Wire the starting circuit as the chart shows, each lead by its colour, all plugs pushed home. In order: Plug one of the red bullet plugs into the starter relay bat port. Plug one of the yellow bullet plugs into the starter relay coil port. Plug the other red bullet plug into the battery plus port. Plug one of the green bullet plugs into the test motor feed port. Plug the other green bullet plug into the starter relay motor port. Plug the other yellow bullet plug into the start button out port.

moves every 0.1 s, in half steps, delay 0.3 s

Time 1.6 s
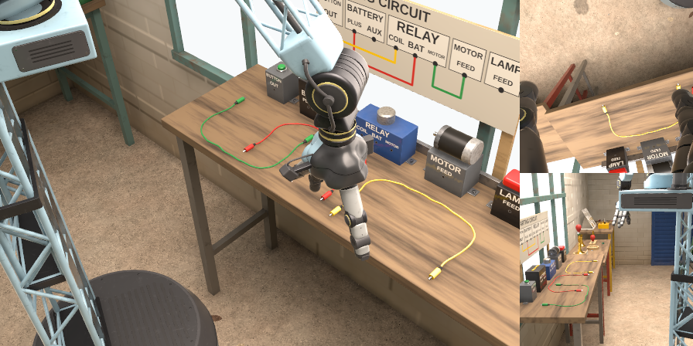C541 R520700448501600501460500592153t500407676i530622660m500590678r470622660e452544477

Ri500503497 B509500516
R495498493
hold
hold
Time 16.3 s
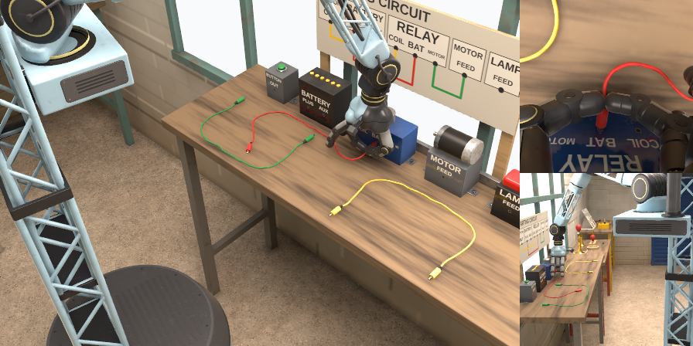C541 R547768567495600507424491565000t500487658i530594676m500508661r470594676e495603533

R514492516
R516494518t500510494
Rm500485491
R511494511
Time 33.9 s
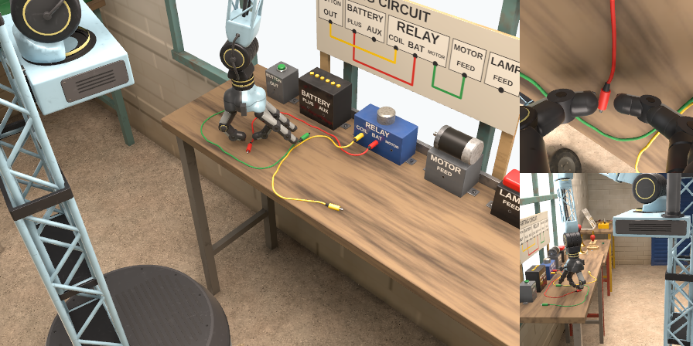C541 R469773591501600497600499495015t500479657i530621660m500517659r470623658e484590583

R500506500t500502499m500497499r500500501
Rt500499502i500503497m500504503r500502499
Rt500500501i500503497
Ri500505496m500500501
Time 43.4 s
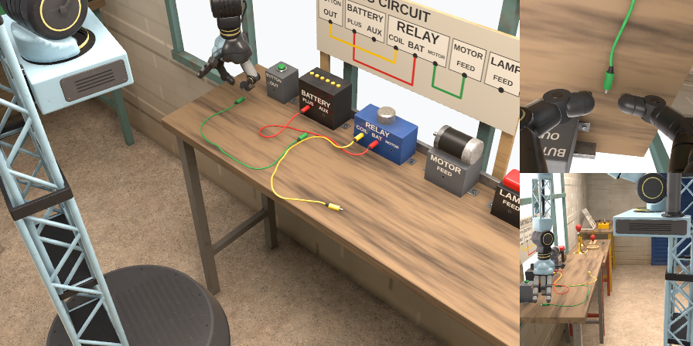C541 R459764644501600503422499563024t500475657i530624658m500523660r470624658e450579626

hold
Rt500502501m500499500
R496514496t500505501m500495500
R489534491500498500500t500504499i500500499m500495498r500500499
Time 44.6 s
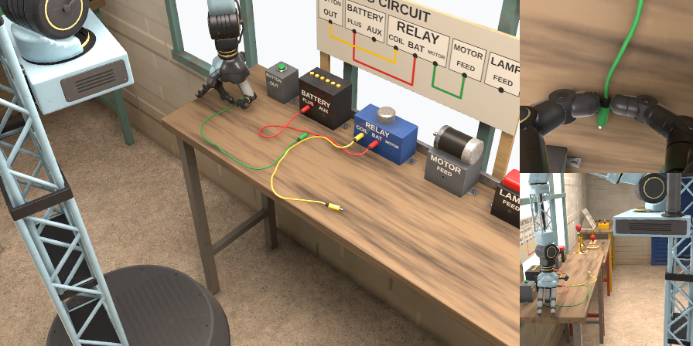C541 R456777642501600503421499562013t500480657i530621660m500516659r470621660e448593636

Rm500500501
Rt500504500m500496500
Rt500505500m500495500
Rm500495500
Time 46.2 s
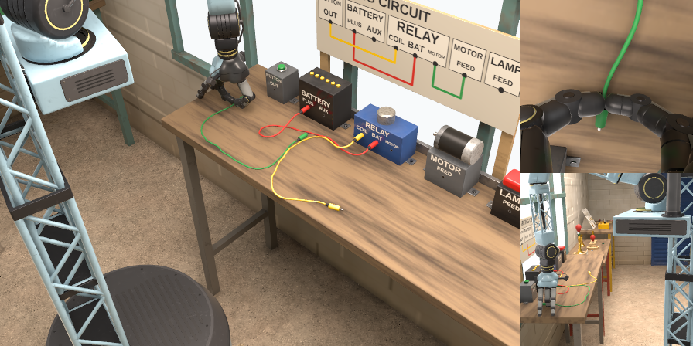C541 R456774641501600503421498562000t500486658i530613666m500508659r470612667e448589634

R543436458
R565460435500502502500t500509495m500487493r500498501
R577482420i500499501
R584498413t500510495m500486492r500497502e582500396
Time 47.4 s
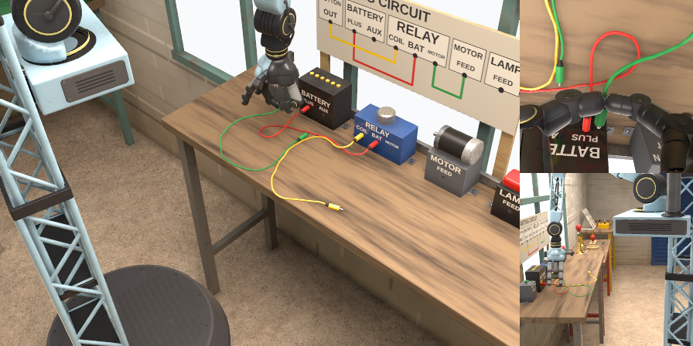C541 R498757600499600505423496563000t500487658i530602673m500508660r470602673e478575578

R589500407502502500500
R588500409i500498501m500479486r500498501
R588500409t500515490i500497501m500478485r500497501
R588500409500500502500
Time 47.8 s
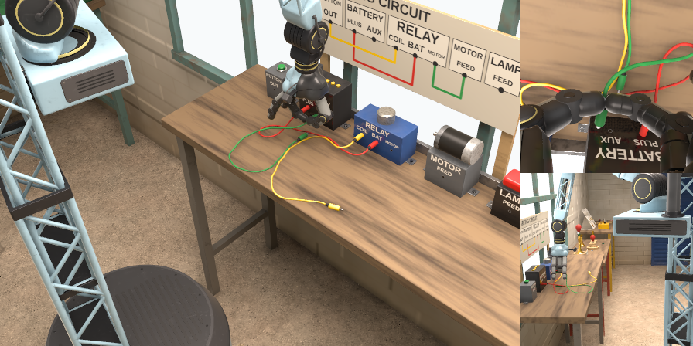C541 R514757583498600505423496564000t500487658i530599674m500508660r470599674e485579553

R588500411502502502500i500497502r500497501e510538405
R590500409e505536414
R588500409e505542420
R588500411500502500500e504548424
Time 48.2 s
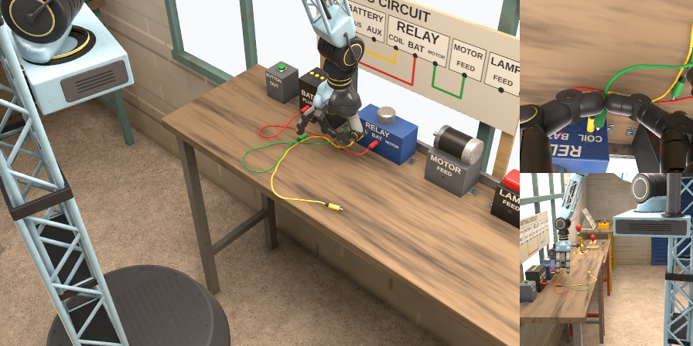C541 R533757564497600506424494564000t500487658i530596675m500508660r470596675e488586531

R588500409e503550432
R588502409e504554442
R588500411502500500500e504558448
R586502413e507564456
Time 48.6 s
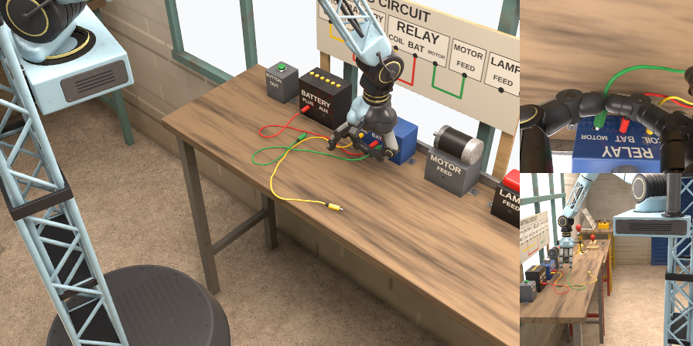C541 R553757543496600506424493565000t500487658i530595676m500508660r470595675e489596514

R583508419500502500500e508570465
R573522440e514576483
R555540472
R536550498
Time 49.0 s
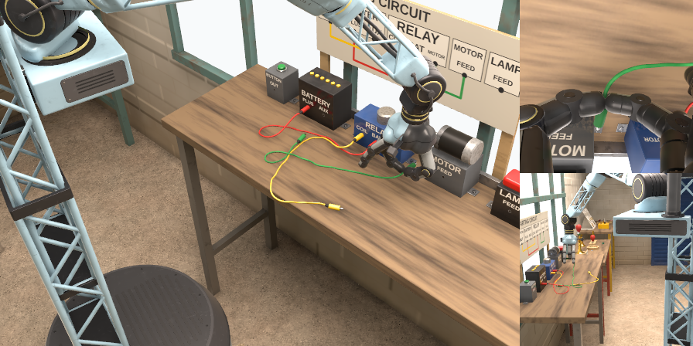C541 R569758527495600507425491565000t500487658i530595676m500508660r470595675e490609505

R523548513
R513534511500500498500
R505516507
hold
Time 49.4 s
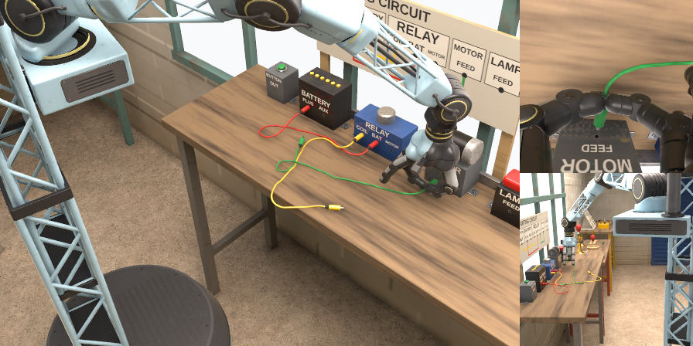C541 R578767524495600507425491566000t500487658i530595676m500508660r470595675e493624506

hold
R500500502
hold
hold
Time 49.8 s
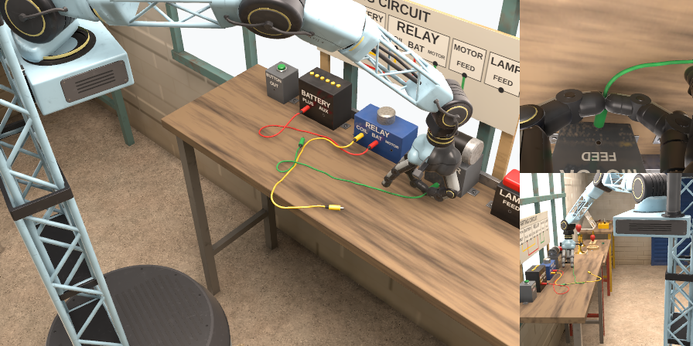C541 R579769525495600508425492566000t500487658i530595676m500508660r470595675e494626507

R505498507500494502500
R513496513500490502500
R516496518498490502500
R514496516498492500500
R513498511
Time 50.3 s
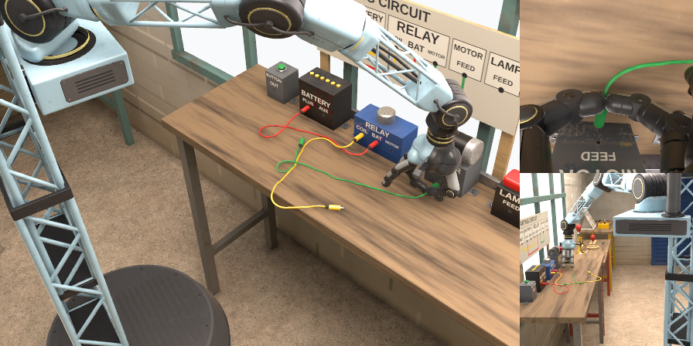C541 R580769526494600507423491564000t500487658i530595676m500508660r470595675e494628508

R509500507
R506500505
hold
hold
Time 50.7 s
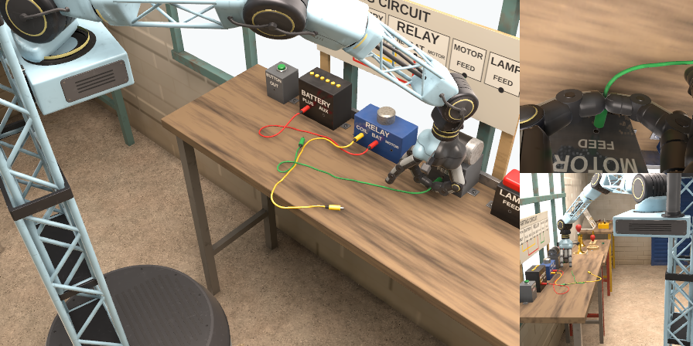C541 R583768529494600506421491560000t500487658i530595676m500508660r470595675e495630511

hold
R504498504
R506498505t500513492i500499500m500480487r500499501
R507496507t500512493m500482489
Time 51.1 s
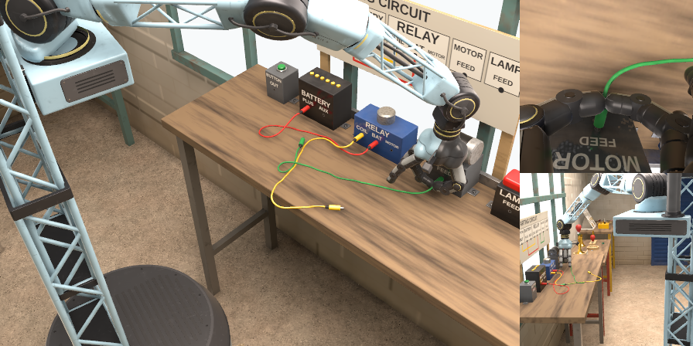C541 R583768529494600506421491560000t500487658i530595676m500508660r470595675e495630511

R509496509t500511493m500483490
R511496509t500510494m500484491
R513496511m500485491
R515496514t500509494i500502499m500487492r500501500
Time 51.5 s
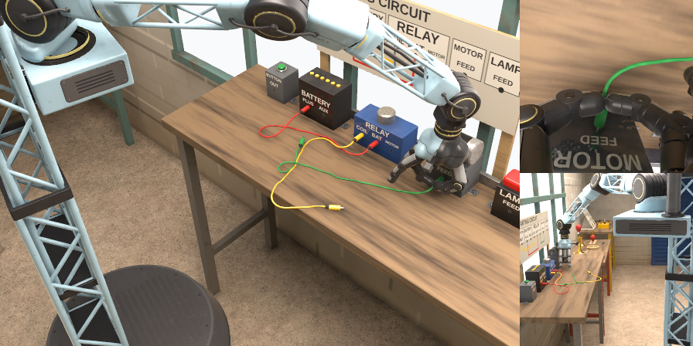C541 R584768529494600506421491560000t500487659i530594677m500508660r470595676e496630512

R513496513m500486491
R511496511
Ri500500501
R511496511i500499500m500486492r500499500
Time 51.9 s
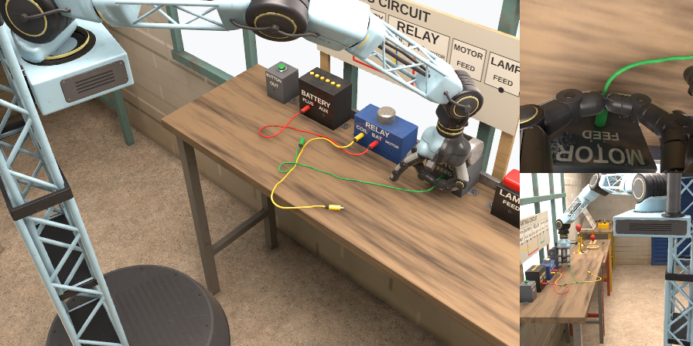C541 R585768530494600506421491560000t500487659i530595676m500509660r470595676e496632513

hold
Ri500499500
R507498509
R504498504
R500500502
R498500498
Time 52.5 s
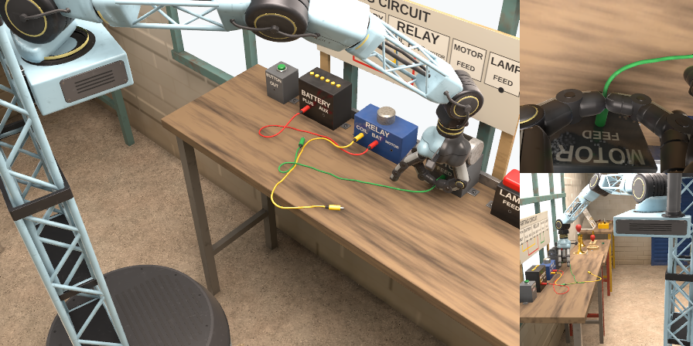C541 R585768530494600506421491560000t500487659i530595676m500509661r470594676e496632513

R498500498
hold
hold
R500500500t500507495i500503499m500489493r500503499
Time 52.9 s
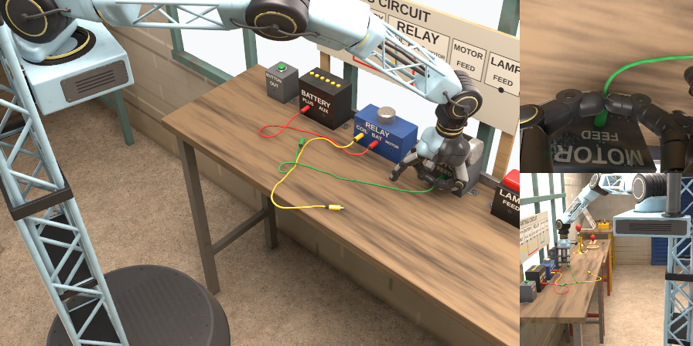C541 R585768530494600506421492560000t500487659i530595676m500509660r470594676e496631513

Rt500500497i500514493m500498496r500514493
R500500498t500491500i500521488m500509499r500521488
Rt500489500i500516490m500514500r500516490
R498498498t500489500i500516489m500514501r500516489
R496496498t500494500i500512490m500508501r500512490
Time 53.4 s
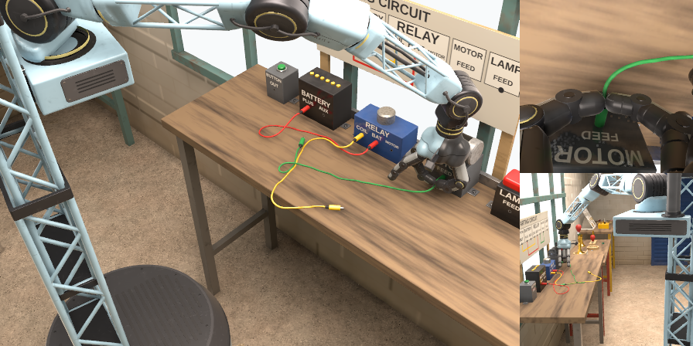C541 R585768530494600506421491560002t500485658i530607670m500510659r470607670e496631513

R492478497t500498500m500502501
R485456494
R461446508500496500500i500503497r500503497
R437450527500492500500i500503497r500503497
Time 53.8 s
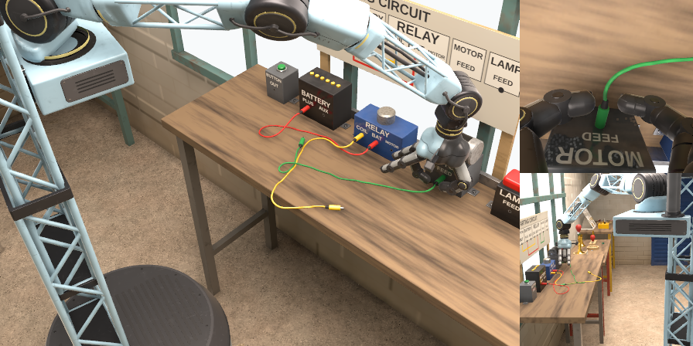C541 R584766529494600506421492560024t500476658i530621661m500523660r470621661e495629511

R418470553500488500500i500503497r500503497
R408488570500486498500i500503497r500503497
R401500580500484498500i500506494r500503497
R401500580498484500500r500503497
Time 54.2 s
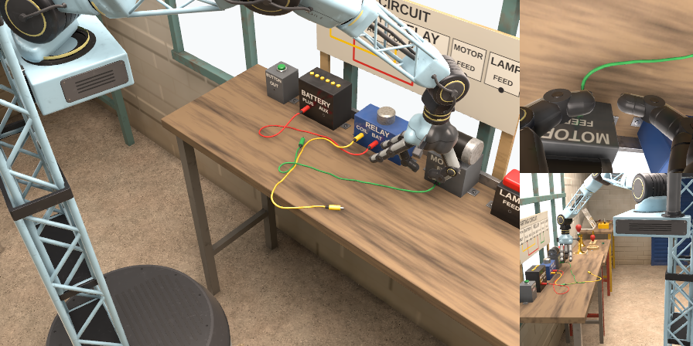C541 R572757534495600506418493556024t500476658i530618663m500522661r470618663e492611509

R401502578498484500500r500504496
R403502580500484500500
R403502578500484500500r500506495
R401502576500486500500
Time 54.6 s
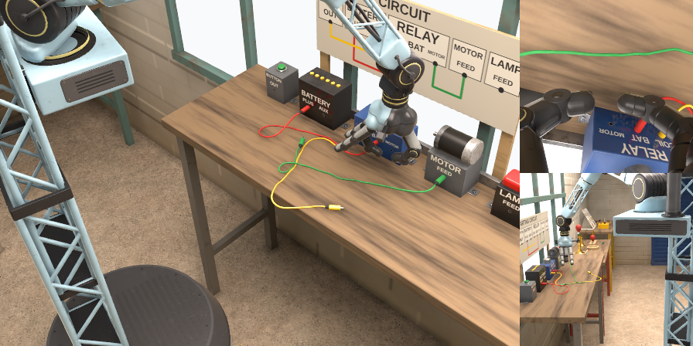C541 R552757551496600504412495547023t500476658i530619662m500522661r470615665e490597517

R401502580500486498500
R403502580500484498500r500505496
R403502580500484500500r500505496
R403502576498484500500r500505496
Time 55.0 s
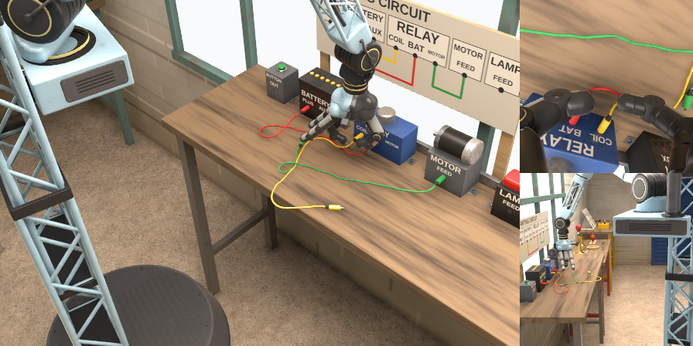C541 R531758567498600504407497537023t500476658i530619662m500522661r470618663e489587531

R408508570498484498500r500504496
R418514566500486498500r500503497
R447528543500488500500
R478536518500490500500
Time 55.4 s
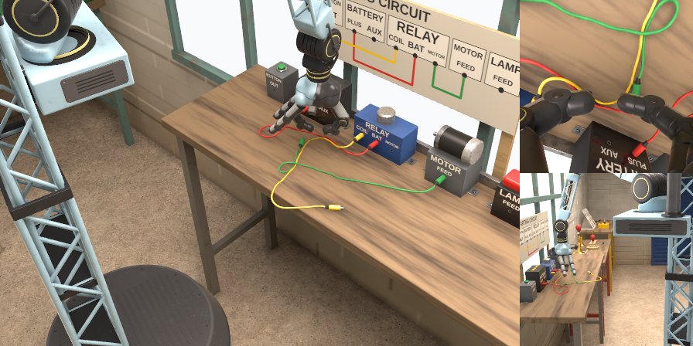C541 R512759582499600503403498526023t500476658i530619662m500522661r470622659e486580553

R496526504
R498510500
hold
hold
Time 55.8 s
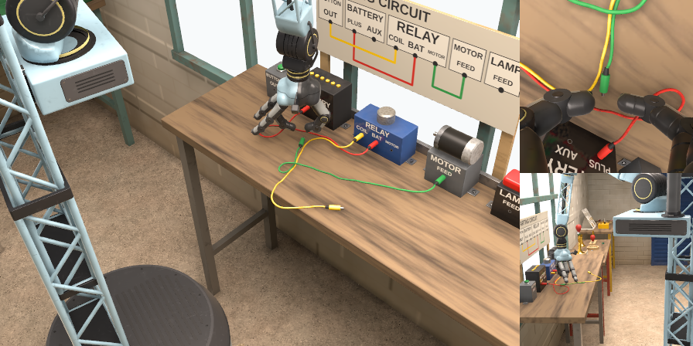C541 R504765588499600503402499519023t500476658i530619662m500522661r470624657e486583564

R499518490500506500500t500502500m500498500
R496536481500512500500
R494546481500514500500t500505498i500504496m500492496r500498502
R495542487500510500500t500501500i500506495m500498500r500501500
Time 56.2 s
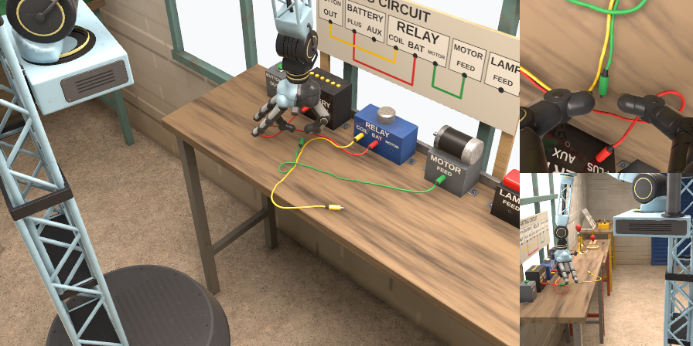C541 R504766587500600503402499521023t500476658i530619662m500522661r470625657e486584565

R497534492m500499500
R498528496t500506497i500503497m500491496r500498502
Rt500501500i500503497m500500501r500499500
R500506500t500502500m500498500
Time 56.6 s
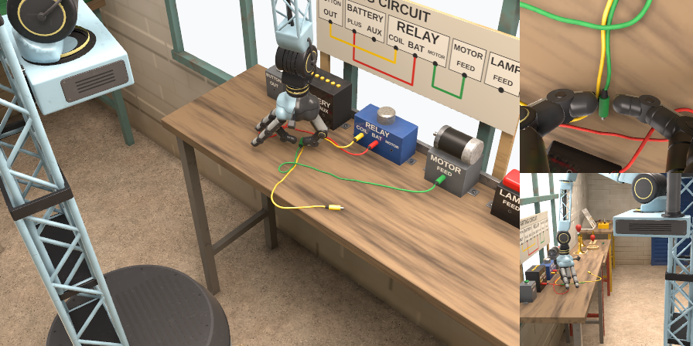C541 R503775584499600503404499528016t500478658i530623659m500518660r470625657e489591568

Rt500499502m500504503r500502498
Rr500503497
Rt500500501m500499501r500504496
Rt500504501m500495500
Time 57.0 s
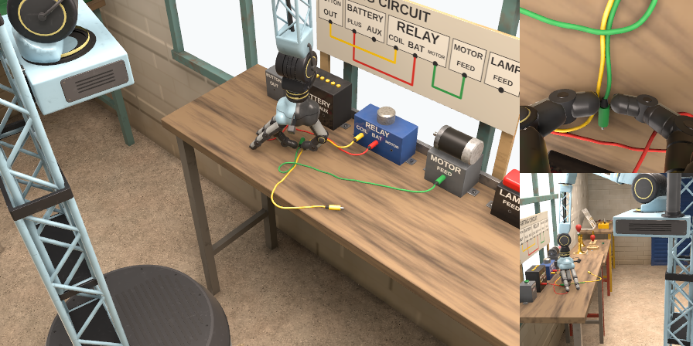C541 R503776584500600503404499527011t500481657i530624657m500515660r470621661e490593569

hold
Rt500504501m500495500
Rt500504500m500495500
Rm500495500
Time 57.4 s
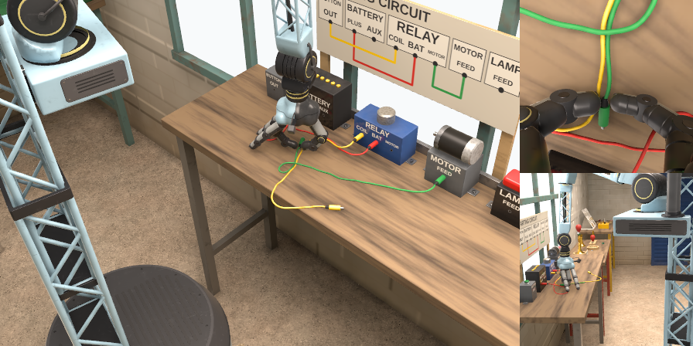C541 R503776584500600503404499527006t500483657i530625657m500512660r470620661e489593569

Rt500504500m500500499
Rt500502499i500498501m500494497r500504497
Rt500502499i500496504r500502498
Ri500495505m500493497r500501499
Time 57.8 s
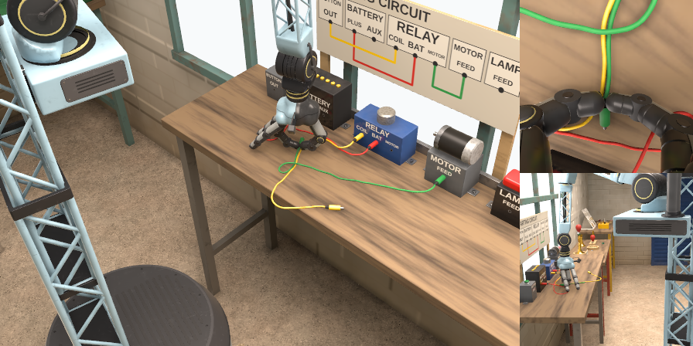C541 R503776584500600503404499527000t500486658i530625657m500509661r470620661e489593569

Rt500503498i500494505r500498501
Rt500504498i500497503m500493496r500495504
Ri500498501m500492496r500494505
Rt500505498i500497502m500491495r500493505
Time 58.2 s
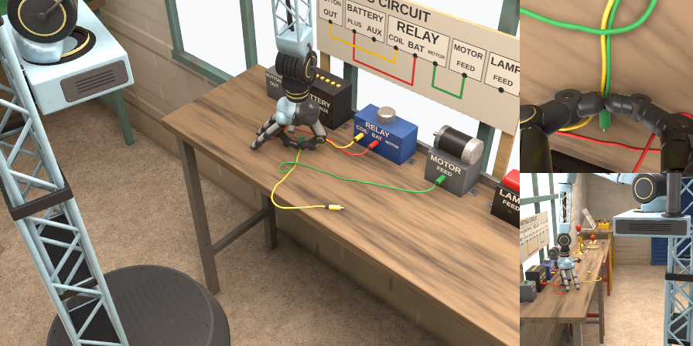C541 R503776584500600503404499527000t500486657i530620661m500508660r470621660e489593569

hold
Rt500506497i500494504m500490494
Ri500494504m500489494r500493505
R500490500
